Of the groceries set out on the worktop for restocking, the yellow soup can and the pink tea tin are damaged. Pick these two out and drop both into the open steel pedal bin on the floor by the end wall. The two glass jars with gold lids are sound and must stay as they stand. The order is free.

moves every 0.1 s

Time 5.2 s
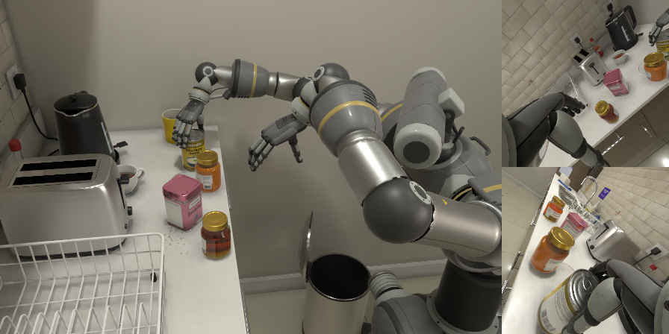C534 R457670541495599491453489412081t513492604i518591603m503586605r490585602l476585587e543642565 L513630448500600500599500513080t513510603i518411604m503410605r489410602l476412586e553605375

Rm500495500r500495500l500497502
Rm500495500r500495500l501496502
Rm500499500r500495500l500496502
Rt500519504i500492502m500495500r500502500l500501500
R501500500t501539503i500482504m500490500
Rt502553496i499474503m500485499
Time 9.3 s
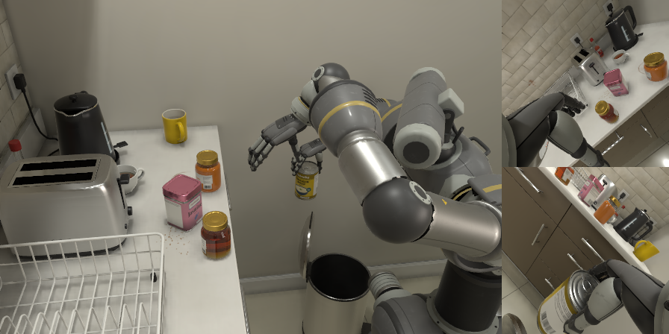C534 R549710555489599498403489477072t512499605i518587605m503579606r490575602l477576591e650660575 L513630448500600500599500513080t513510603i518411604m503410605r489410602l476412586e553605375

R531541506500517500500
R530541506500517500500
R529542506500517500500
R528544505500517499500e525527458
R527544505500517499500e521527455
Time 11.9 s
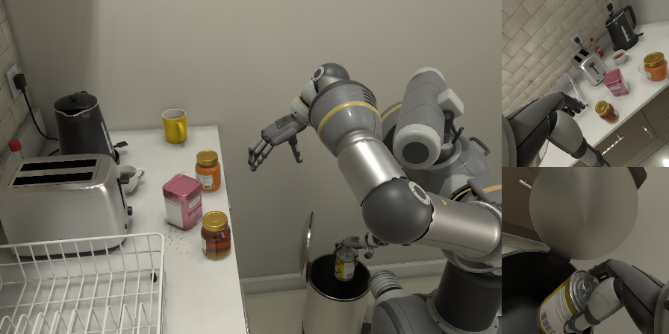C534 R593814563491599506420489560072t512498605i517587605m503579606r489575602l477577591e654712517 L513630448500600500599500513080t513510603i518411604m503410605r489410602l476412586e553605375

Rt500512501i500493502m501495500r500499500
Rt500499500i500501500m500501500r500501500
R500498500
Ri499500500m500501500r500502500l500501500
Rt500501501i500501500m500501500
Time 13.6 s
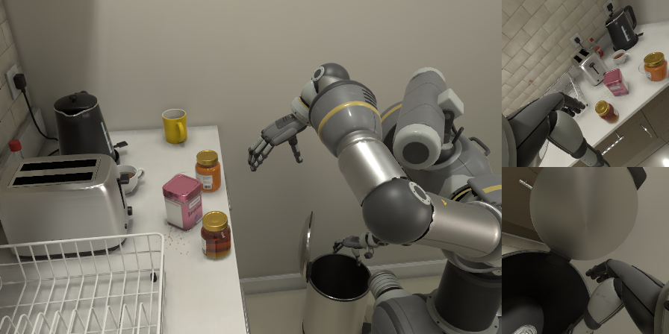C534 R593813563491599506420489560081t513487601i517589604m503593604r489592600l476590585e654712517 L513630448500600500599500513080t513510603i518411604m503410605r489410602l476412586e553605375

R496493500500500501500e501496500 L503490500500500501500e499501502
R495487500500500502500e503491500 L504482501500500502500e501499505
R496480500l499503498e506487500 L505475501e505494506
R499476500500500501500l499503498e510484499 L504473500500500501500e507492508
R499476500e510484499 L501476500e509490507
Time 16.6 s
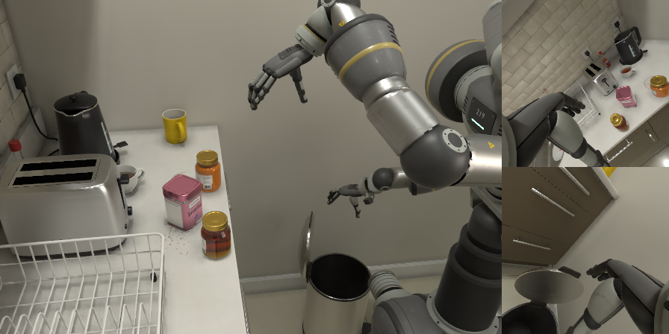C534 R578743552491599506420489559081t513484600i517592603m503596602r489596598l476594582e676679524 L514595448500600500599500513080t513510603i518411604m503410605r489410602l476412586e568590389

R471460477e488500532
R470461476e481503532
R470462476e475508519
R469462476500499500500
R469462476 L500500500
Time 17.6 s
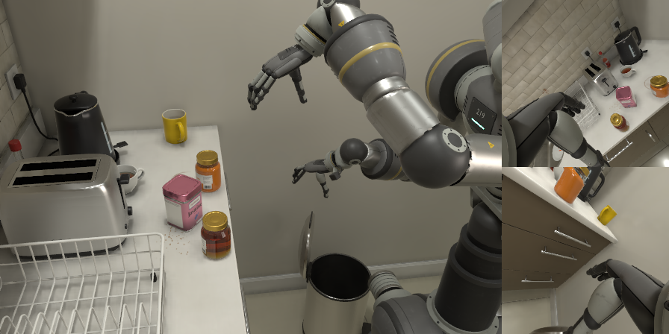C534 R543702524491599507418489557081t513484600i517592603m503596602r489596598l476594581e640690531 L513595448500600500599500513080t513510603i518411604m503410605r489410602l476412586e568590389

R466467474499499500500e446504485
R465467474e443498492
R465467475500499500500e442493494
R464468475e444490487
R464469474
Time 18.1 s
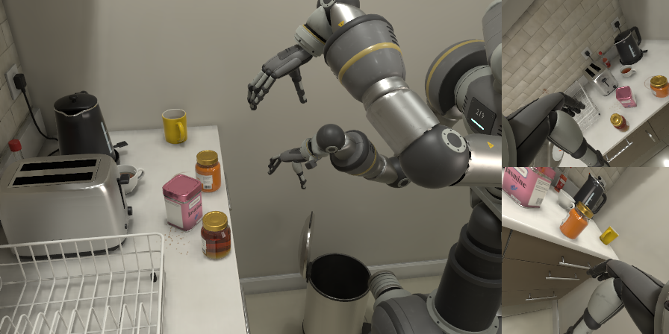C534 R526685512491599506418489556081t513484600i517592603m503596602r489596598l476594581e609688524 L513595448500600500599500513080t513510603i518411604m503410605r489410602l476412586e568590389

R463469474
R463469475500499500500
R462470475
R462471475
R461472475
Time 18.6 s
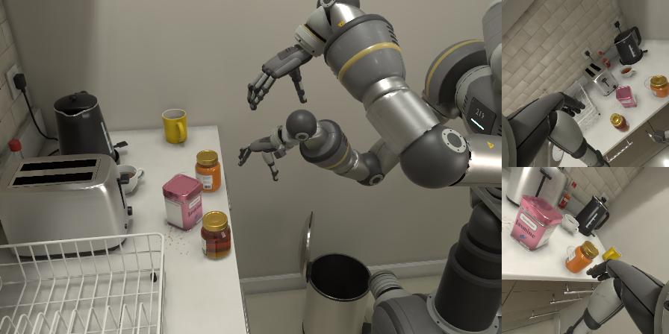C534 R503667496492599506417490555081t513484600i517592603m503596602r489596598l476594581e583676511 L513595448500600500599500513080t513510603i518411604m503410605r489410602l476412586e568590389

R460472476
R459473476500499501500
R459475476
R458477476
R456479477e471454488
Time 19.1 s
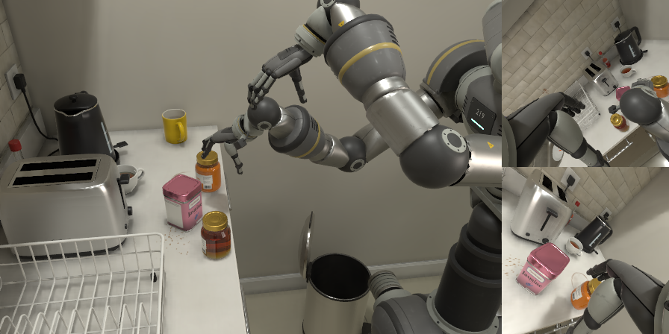C534 R479653483492599506417490554081t513484600i517592603m503596602r489596598l476594581e565656498 L513595448500600500599500513080t513510603i518411604m503410605r489410602l476412586e568590389

R455485479e472450494
R456491483e476448494
R463501487499499500500e482454495
R470508492e489461494
R480512496e494474494
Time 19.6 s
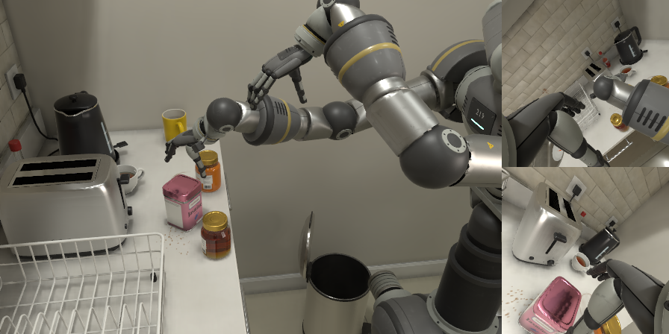C534 R459652475492599506416490554081t513484600i517592603m503596602r489596598l476594581e553630494 L513595448500600500599500513080t513510603i518411604m503410605r489410602l476412586e568590389

R489511498e498487496
R496508500e500497499
hold
R500501501
hold
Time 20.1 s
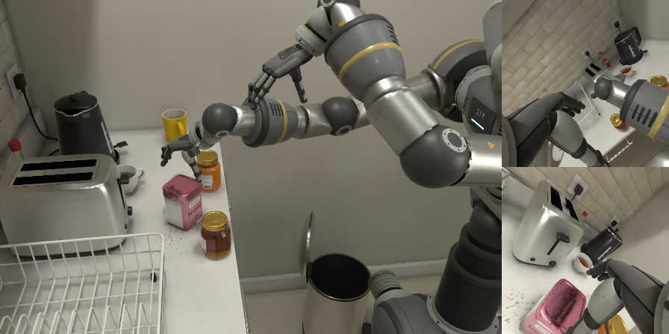C534 R457654475492599506416490554081t513484600i517592603m503596602r489596598l476594581e553626493 L513595448500600500599500513080t513510603i518411604m503410605r489410602l476412586e568590389

hold
R499508501
R498517502e500504504
R498522501e500505504
R498523501500500501500e501506503
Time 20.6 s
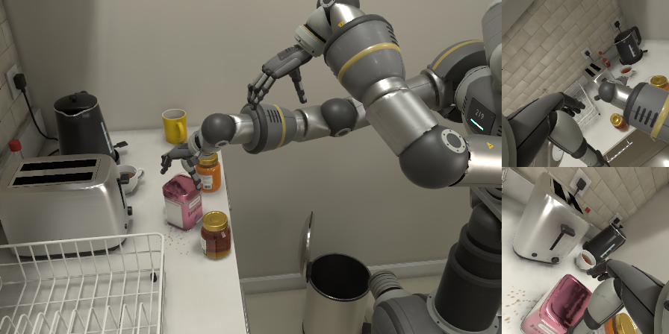C534 R456662476491599506416490554081t513484600i517592603m503596602r489596598l476594581e552628494 L513595448500600500599500513080t513510603i518411604m503410605r489410602l476412586e567590389

R499521500e502505501
R500517501t500502501i500497501m500498501r500499501l500494504e501503500
R500514501t500505503i500492503m500495503r500495503l500492506
R500510500
R500506500t500501500i501499500m500495502r500494503 L500500500
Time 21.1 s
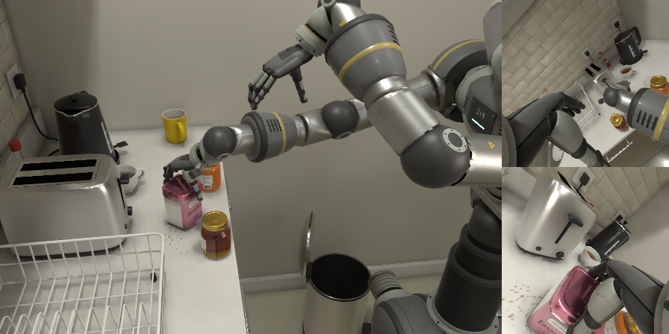C534 R457668476490599505416489554081t512482600i517587605m503591605r489592601l476586587e553629494 L514595448500600500599500513080t513510603i518411604m503410605r489410602l476412586e568590389

Ri501501500m500494501r500495501l501497502
Rm500494500r500495501l500496502
Rm500495500r500495500l500496502
Rm500495500r500495500
Rm500495500r500495500l500497501
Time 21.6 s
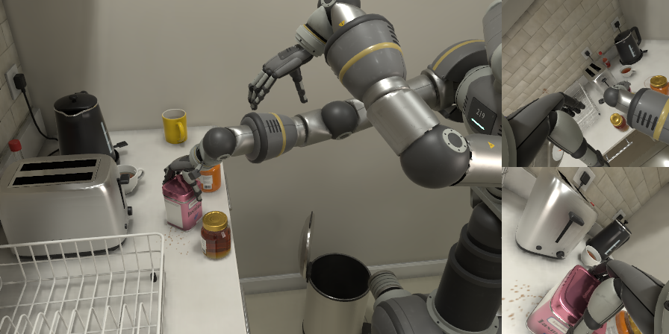C534 R456669476490599505416489554081t513483600i518589604m503583605r489584602l476581590e553629494 L514595448500600500599500513080t513510603i518411604m503410605r489410602l476412586e568590389

Rm500495500r500495500l500496502
Rm500495500r500495500
Rm500495500r500495500l500496501
Rm500499500r500495500l501493501
Rt500518505i500490503m500496500r500499500l501503499
Rt500537505i499480504m500491500r500498500l500506498
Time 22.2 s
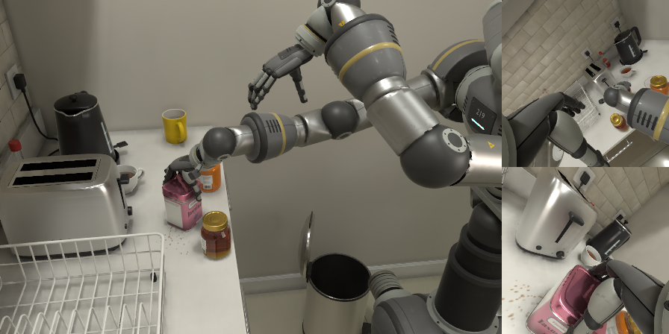C534 R456669476490599505416489554081t513484600i518588605m503579605r489578602l476575591e553629494 L514595448500600500599500513080t513510603i518411604m503410605r489410602l476412586e568590389

Rt501552500i499472503m500486498
Rt502547499i499472503m501484498r501492500l500501500
R499501501t501543498i499470503m501482498r501489500l500499500
R499499501l501498501
R499494501m500480498
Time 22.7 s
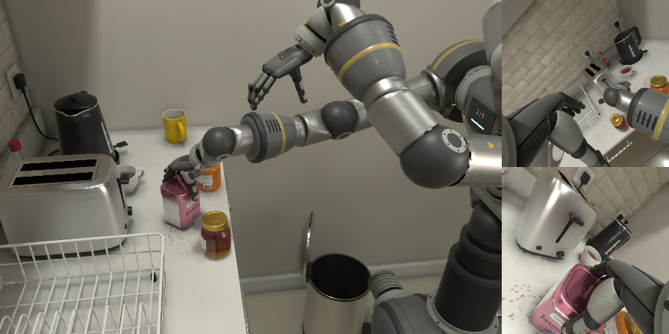C534 R456669476491599505416489554077t515495604i517588604m503581606r489581602l476579590e553629494 L513595448500600500599500513080t513510603i518411604m503410605r489410602l476412586e568590389

R500488501t498541497l501501500
R500480500l501498501
R501477499
R501484499t497540497r501488501l501499501
hold
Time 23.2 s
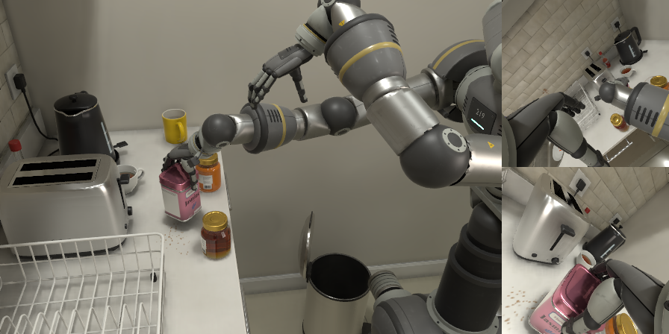C534 R457661476491599506416489554077t515495604i517588604m503582606r489581602l476578591e552627495 L513595448500600500599500513080t513510603i518411604m503410605r489410602l476412586e568590389

Rt496540497l502501499
hold
hold
R510497502t495539497i500469503m501479497r502489501
R521495504
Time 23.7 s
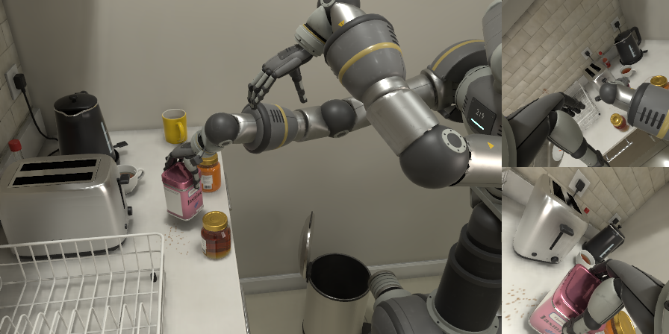C534 R459660476491599506416489554077t513495604i518588604m503582606r489581602l476578590e553630497 L513595448500600500599500513080t513510603i518411604m503410605r489410602l476412586e568590389

R532495507
R539494508
R547497511
R551500514
R552504517e519531534
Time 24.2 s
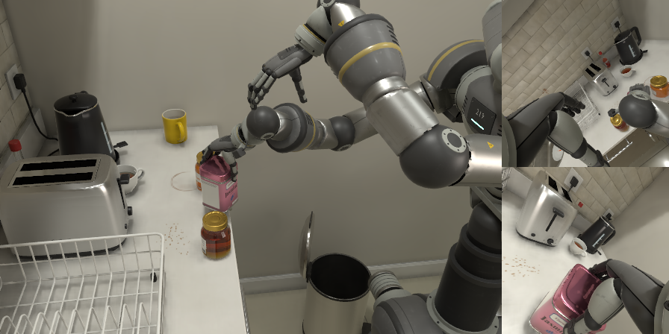C534 R480658481490599506416488554077t512495604i519587604m503582606r490582602l476578590e560650514 L513595448500600500599500513080t513510603i518411604m503410605r489410602l476412586e568590389

R551507518e521527533
R550511519e523526531
R548513519
R540513516t498537497e529530512
R532512515e536539488
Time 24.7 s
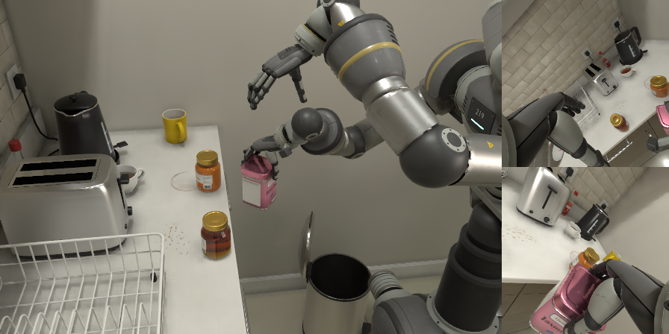C534 R508665492490599505416489553077t512495604i519587604m503582606r490582602l476579590e573665529 L513595449500600500599500513080t513510603i518411604m503410605r489410602l476412586e568590389

R531514516e538538484
R535519519e539530502
R539523523
R540526524
R540528523
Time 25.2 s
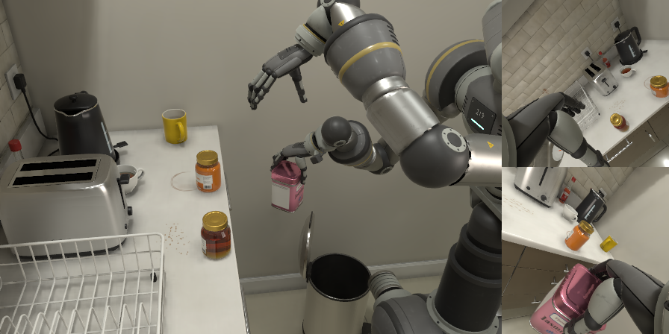C534 R528677503490599505416489554077t512496604i519588604m503582605r490582602l476579590e596681532 L513595448500600500599500513080t513510603i518411604m503410605r489410602l476412586e568590389

R538530523t499537497i498468503l502500500
R536531524
R534533524500501499500e552500530
R533535523t499537497l502498501e553495530
R532537523e553491527
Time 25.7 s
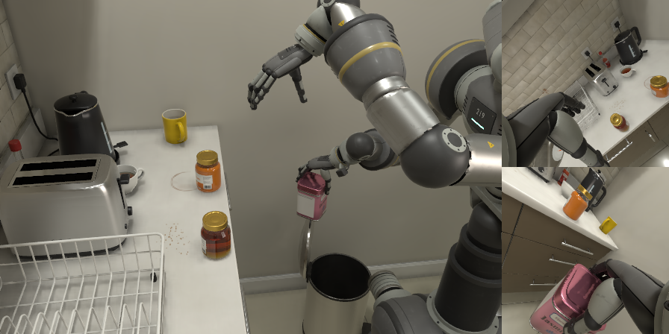C534 R548696516491599505417490554077t512496604i518588604m503582605r490582602l476579590e626683548 L513595448500600500599500513080t513510603i518411604m503410605r489410602l476412586e568590389

R530538523e551488524
R528539522e547485521
R527540522500501500500e542483518
R526541521e536483514
R524543520e531485510
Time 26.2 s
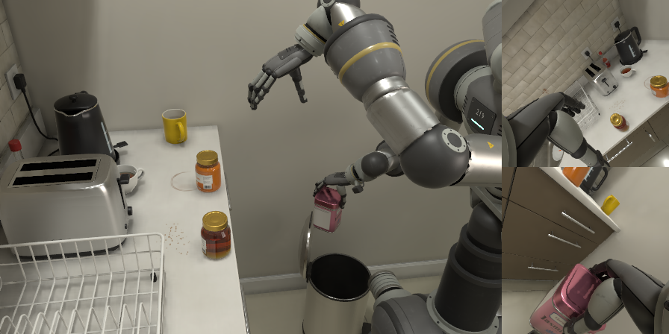C534 R563719528491599506417490555077t513496604i518588604m503582606r490582602l476579590e650675559 L513595448500600500599500513080t513510603i518411604m503410605r489410602l476412586e568590389

R522544520e526488505
R521545519e521491502
R519546517e515495498
R518547516t500537497i498467503e511499495
R516548516e507503492
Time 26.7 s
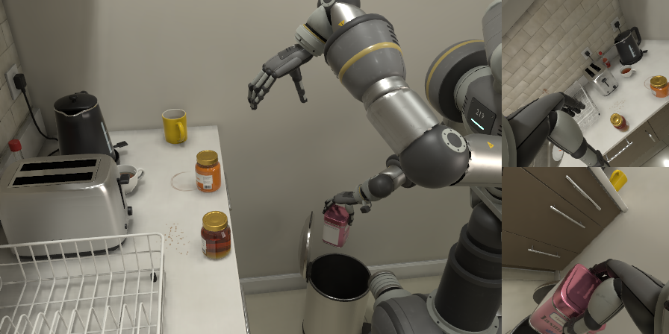C534 R574745539491599506417490555077t513496604i518588604m503582606r490582602l476578590e661671559 L513595448500600500599500513080t513510603i518411604m503410605r489410602l476412586e567590389

R514549515e503507488
R512550513e498511485
R510550512e494514482
R508551511500501500500e490517479
R506551509e485519476
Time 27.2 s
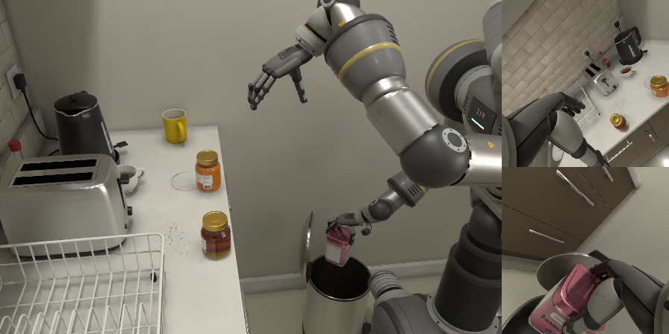C534 R580774546491599506417490556077t514496604i517588604m503582606r489582602l476578591e659678550 L513595448500600500599500513080t513510603i518411604m503410605r489410602l476412586e568590389

R505550507e481520474
R503547506e475520473
R502541504t497537497i500466503r501489501e472517475
R501533502e471513480
R501523501e475509487
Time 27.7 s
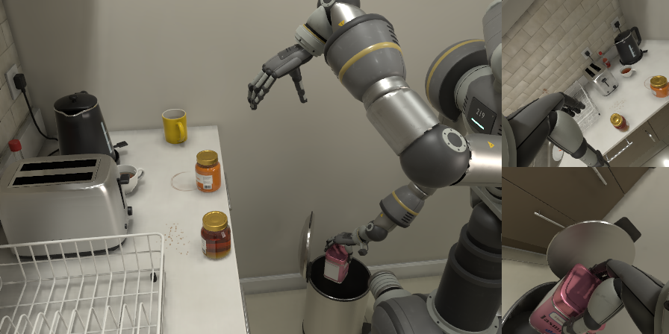C534 R581797547491599505417490556077t514496604i518588604m503582606r489582602l476578591e645687536 L513595448500600500599500513080t513510603i518411604m503410605r489410602l476412586e568590389

R500515501e480506492
R500508502e489503496
R500502500
hold
hold
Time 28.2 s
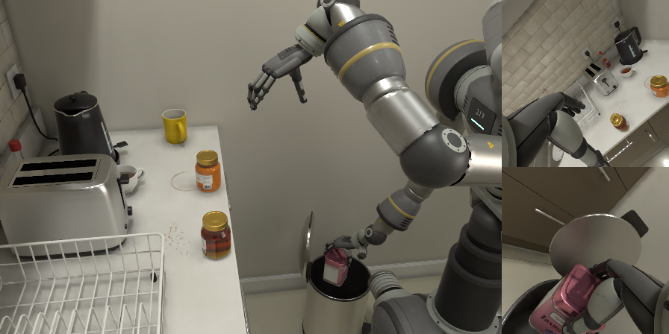C534 R580800548491599506418490556077t514496604i518588604m503582606r489582603l476578591e640689534 L513595448500600500599500513080t513510603i518411604m503410605r489410602l476412586e568590389

hold
Rt496537497l503499500
R501500500 L500501500
R501502500 L500503500
R500503500i498466503r501489501l503501500e500503501 L500504500e498504499
Re501503501
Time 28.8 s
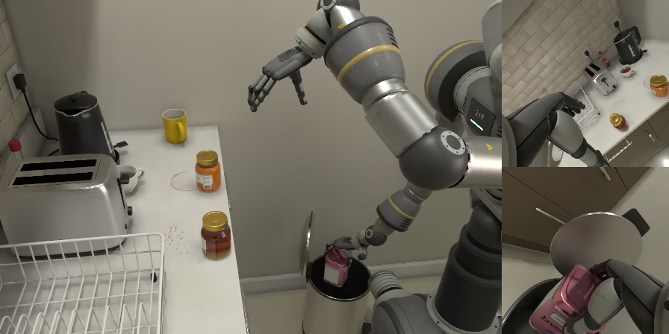C534 R581801547491599506417490556077t513496604i518588604m503582605r489582603l477579590e639689534 L513596448500600500599500513080t513510603i518411604m503410605r489410602l476412586e567591389

Rl502498501 L500499499
hold
Rl503500500 L501500500
hold
R499500500500499500500
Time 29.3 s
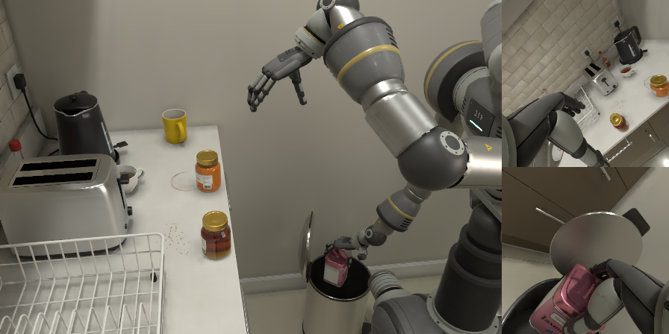C534 R581801548491599506417490555077t513496604i518588604m503582605r489582603l477579590e639690534 L513596448500600500599500513080t513510603i518411604m503410605r489410602l476412586e567591389

R499500501500496500500m501479498r501490501l503498501
R499500503500491500500
R497501503500487500500
R496501502500485501500
R498501502500488500500
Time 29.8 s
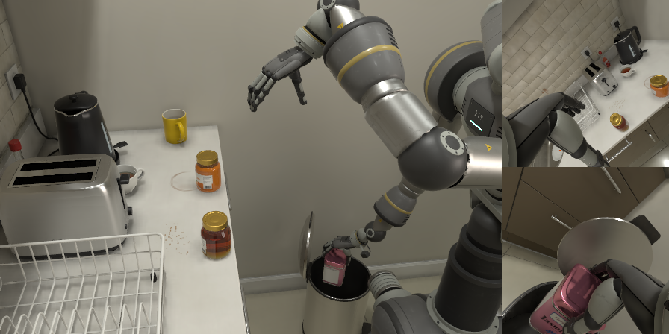C534 R579801549490599504408489537077t513496604i518588604m504583606r490582603l477578590e636688538 L513596448500600500599500513080t513510603i518411604m503410605r489410602l476412586e567591389

R500501503500493500500
R499500501500497500500
hold
hold
Rt498538497i498465503
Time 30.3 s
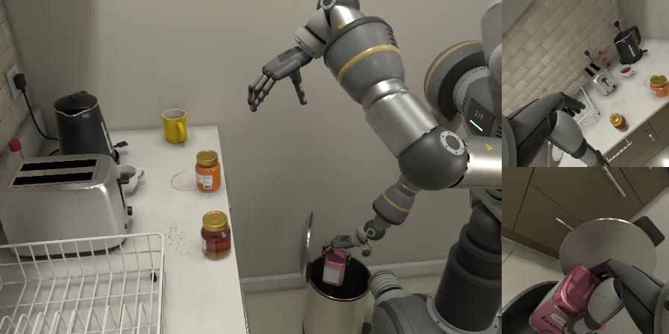C534 R579802549490599504406489533077t513496604i518588604m504583606r490582603l477578590e634688540 L513596448500600500599500513080t513510603i518411604m503410605r489410602l476412586e567591389

R502503500e502503503 L499505500e496509502
R504509500500500499500e500508504 L497513499500500499500e489521503
R504517501e497513505 L496520499e484531503
R502522501e492518504 L496524500500500499500e481535502
R503526500500500499500e488521501 L497529500500500499500e480536500
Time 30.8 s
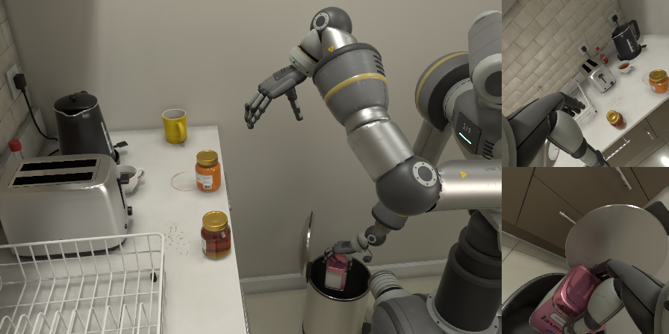C534 R581809549491600504406491533077t513496604i518588604m504583606r490582603l477578590e632694541 L512604448502600500599498513080t513510603i518411604m503410605r489410602l476412586e561604390

R502526500e486521499 L498527500e483527495
R502522501e490519501 L500522499e486517491
R501519501e494518503 L501520499500500499500e487513490
R500519500e494517504 L500520500e487512491
R500519500e494518504 L499520500e486512491
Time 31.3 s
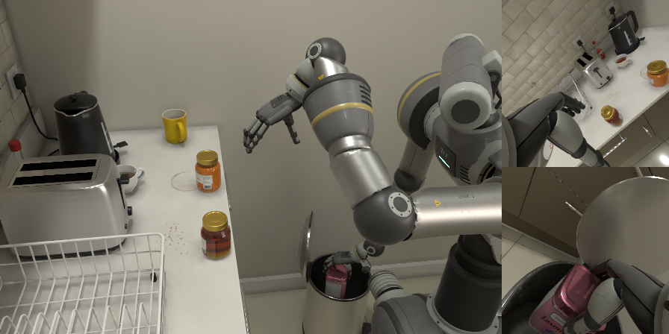C534 R583823549492600504406491533077t513496604i518588604m504583606r490582603l477578590e626705542 L511619448503600500599497513080t513510603i518411604m503410605r489410602l476412586e552615385

R500519500e494517504 L500519500e486511492
R500520500500500500500e493518503 L502519500e487510491
R499520500e492519503 L502519500e487510492
R498519500e492518503 L501518500e487510493
R496518500e492518503 L502516501500500501500e488509494
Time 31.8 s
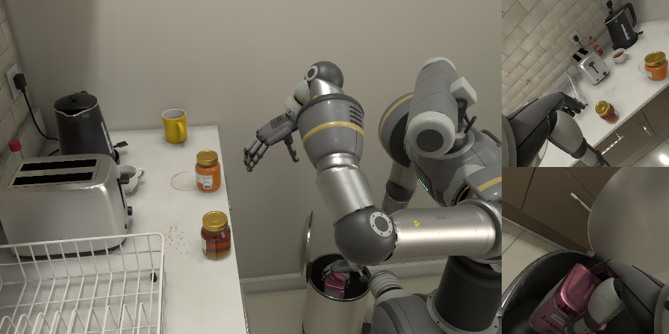C534 R582834549492600504406492533077t513496604i518588604m504583606r490582603l477578590e622715543 L511630448503600500599497513080t513510603i518411604m503410605r489410602l476412586e545621381

R496517499500500501500e492517504 L504514500e489508495
R495513499500500502500e495515507 L504510500500500501500e489507497
R494508499e497510508 L504504500500500501500e492503499
R493502500500500502500t499538497i499465503m500478498l502498501 L504498501500500501500
L503497501500500501500
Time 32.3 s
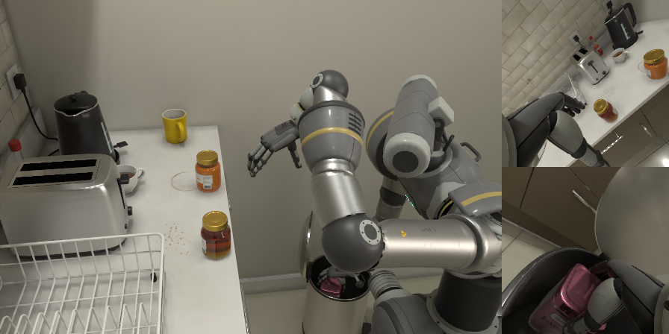C534 R578839549489599504406488533077t513496604i518588604m504583606r490582603l476578590e619722546 L514633448500600500599500513080t513510603i518411604m503410605r489410602l476412586e540623379

L501500500
Rl502501500
hold
hold
R501499500i498466503l503498501
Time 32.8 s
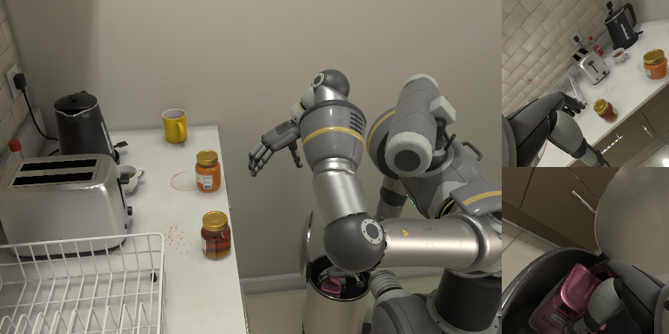C534 R579839549489599504406489533077t513496604i519588604m503582606r490582603l476579590e619722545 L514633448500600500599500513080t513510603i518411604m503410605r489410602l476412586e540623379

R501500500t499521501i499481504m500488500r500494501l501499500
Rt500502500i500498501m500499500r500499500l500499500
Rt500499500i501500500m500501500r500501500l500502499
Ri500499500l501501500
Rt499500500i500498500r500501500
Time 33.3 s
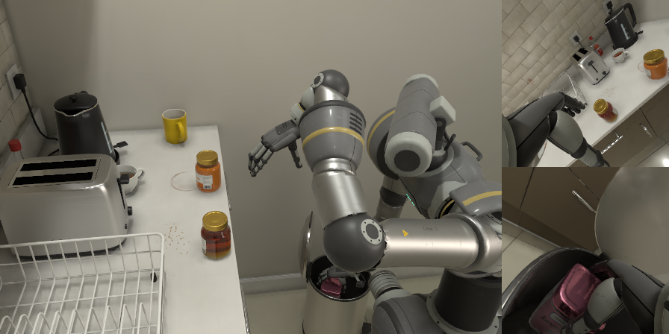C534 R579839549489599504406489533081t514493603i519591603m503585606r489584602l476578591e619722545 L513633448500600500599500513080t513510603i518411604m503410605r489410602l476412586e540623379

Rt499500500m500501500r500501500l501501499
Rt499497500i500504498m500503500r500503500l501503499
Rt499491497i499508495m500507498r500508498l500508496
Rt499493498i499507496r500508498l500510495
Rt499497498i499503498
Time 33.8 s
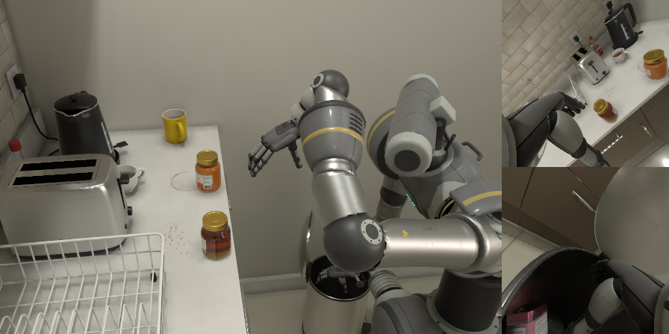C534 R579839549489599504406489533081t513486602i518597599m503592604r489592601l477586587e619722545 L513633448500600500599500513080t513510603i518411604m503410605r489410602l476412586e540623379

R500495500t500497498i500503498m500504498r500505498l500507496
R500483500m500504498l500506496
R501469500t502497498i500501499
R500456501t501499499i500499501
R499449500i500498502
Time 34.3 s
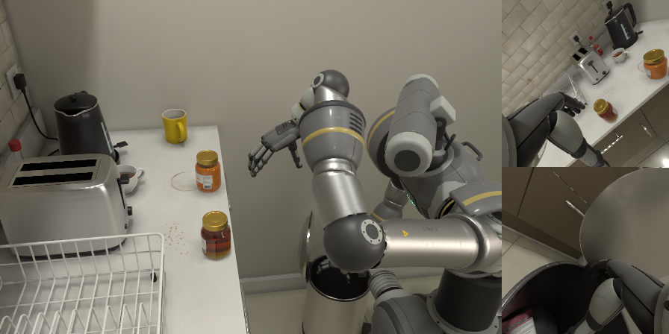C534 R579826549490599504406489533081t514483600i518599598m503596602r489596599l477593582e628712556 L513633448500600500599500513080t513510603i518411604m503410605r489410602l476412586e540623379

R499446499i500498502e515460535
R499446499t499500500i500497502e506459535
R499446500
R499448500
R499452500
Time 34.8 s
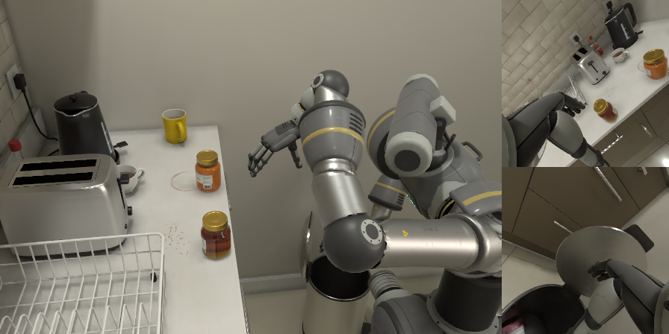C534 R579794549490599504406489533081t513484600i518595601m503596602r489596599l477593582e632689573 L513633448500600500599500513080t513510603i518411604m503410605r489410602l476412586e540623379

R499459500500500500500
R499469500e489475516
R500481500
R500492500
hold
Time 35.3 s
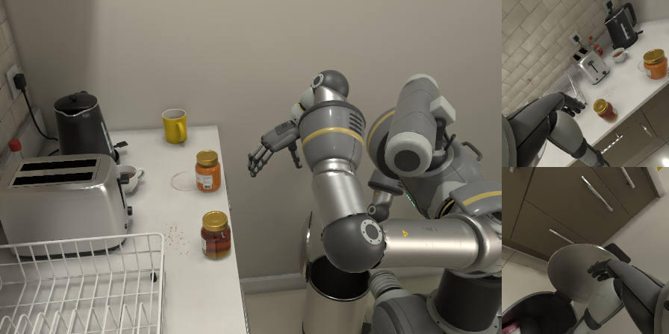C534 R579782549490599504406489533081t513484600i518595601m503596602r489596599l477593582e629677581 L513633448500600500599500513080t513510603i518411604m503410605r489410602l476412586e540623379

hold
hold
hold
hold
hold
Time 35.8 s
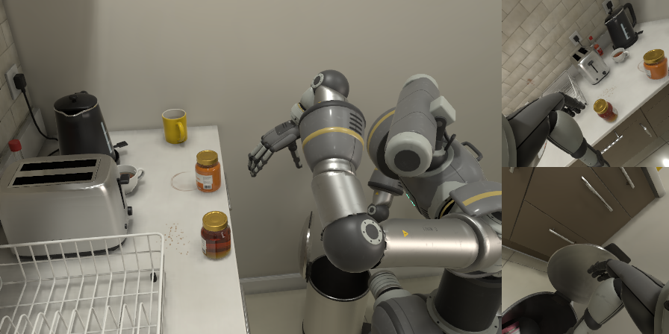C534 R579782549490599504406489533081t513484600i518595601m503596602r489596599l477593582e629678581 L513633448500600500599500513080t513510603i518411604m503410605r489410602l476412586e540623379

hold
hold
hold
hold
hold
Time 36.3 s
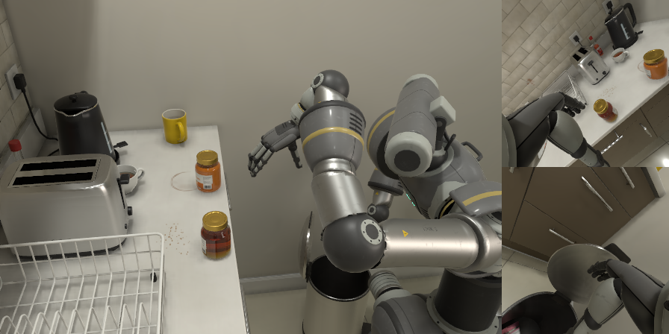C534 R579782549490599504406489533081t513484600i518595601m503596602r489596599l477593582e629678581 L513633448500600500599500513080t513510603i518411604m503410605r489410602l476412586e540623379

done
